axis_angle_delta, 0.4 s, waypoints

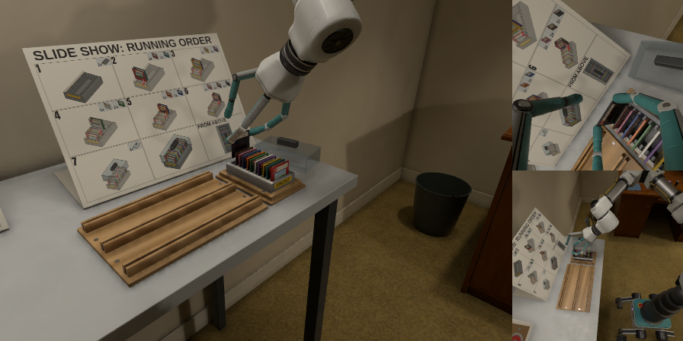R 642 -225 103, 69 -3 -73, -73 4 -69, 56, tips 0 -34 199, 30 17 199, -30 17 199. Base. Camera 154 262 350, 60 -67 -45, -75 -67 0

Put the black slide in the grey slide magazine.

position: -0.1 0.1 -0.7; rotation: 0.12 -0.88 -0.45 0.1; gripper: 4.1; thumb: 0.0 0.0 0.0; index: -0.3 -0.1 -0.1; middle: 0.3 -0.1 0.0
base: 0.0 0.0 0.0
